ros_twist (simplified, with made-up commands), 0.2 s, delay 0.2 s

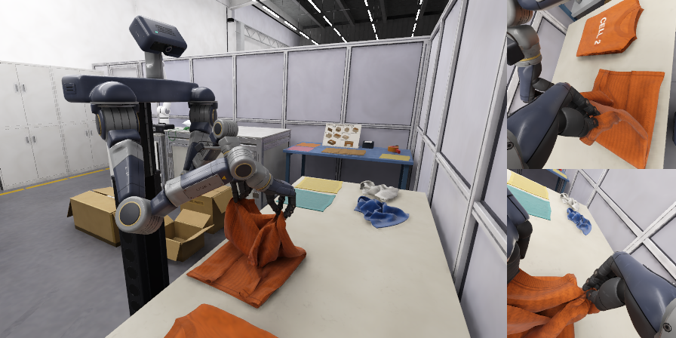R 542 -26 1008, 1 22 -97, 58 79 19, 0, tips 8 38 123, 21 45 124, 1 52 127, -12 48 122, -28 49 109. L 381 -16 1023, 1 19 -98, -70 70 13, 0, tips 13 -42 124, 22 -54 127, 3 -45 122, -12 -47 122, -28 -49 109. Base. Camera 817 -761 1346, -44 86 -25, 89 45 1

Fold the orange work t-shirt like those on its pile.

right_twist: {linear: {x: -0.007, y: -0.068, z: -0.051}, angular: {x: 0.22, y: 0.01, z: 0.00}}
right_gripper: {position: 0.000}
right_thumb: {thumb_x: 0.000, thumb_y: 0.000, thumb_z: 0.000}
right_index: {index_x: 0.000, index_y: 0.000, index_z: 0.000}
right_middle: {middle_x: 0.000, middle_y: 0.000, middle_z: 0.000}
right_ring: {ring_x: 0.000, ring_y: 0.000, ring_z: 0.000}
right_little: {little_x: 0.000, little_y: 0.000, little_z: 0.000}
left_twist: {linear: {x: -0.009, y: -0.080, z: -0.055}, angular: {x: 0.22, y: 0.00, z: 0.00}}
left_gripper: {position: 0.000}
left_thumb: {thumb_x: 0.000, thumb_y: 0.000, thumb_z: 0.000}
left_index: {index_x: 0.000, index_y: 0.000, index_z: 0.000}
left_middle: {middle_x: 0.000, middle_y: 0.000, middle_z: 0.000}
left_ring: {ring_x: 0.000, ring_y: 0.000, ring_z: 0.000}
left_little: {little_x: 0.000, little_y: 0.000, little_z: 0.000}
cmd_vel: {linear: {x: 0.000, y: 0.000}, angular: {z: 0.00}}
